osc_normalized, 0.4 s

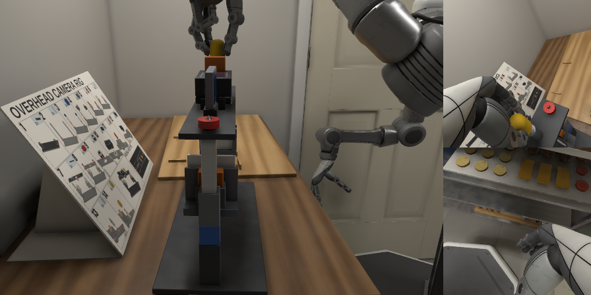R 299 -20 556, -62 1 -78, 73 36 -58, 104, tips 9 -10 133, 25 112 135, 7 113 135, -11 113 131. L 396 631 1136, -1 2 -100, -100 -2 1, 21, tips 15 -31 134, 26 -69 136, 7 -69 135, -11 -46 60. Base. Camera 7 1220 1177, 51 -79 -33, -84 -54 0

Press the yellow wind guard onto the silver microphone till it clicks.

[0.000, 0.000, 0.000, 0.000, 0.000, 0.000, -1.00, 0.000, 0.000, 0.000, 0.000, 0.000, 0.000, 0.000, 0.000, 0.000, 0.000, 0.000, 0.000, 0.000, 0.001, -0.064, 0.000, 0.000, 0.000, 0.87, 0.000, -0.006, 0.000, 0.000, 0.000, 0.000, 0.000, 0.000, 0.000, 0.000, 0.000, 0.000, 0.000, 0.000, 0.000]
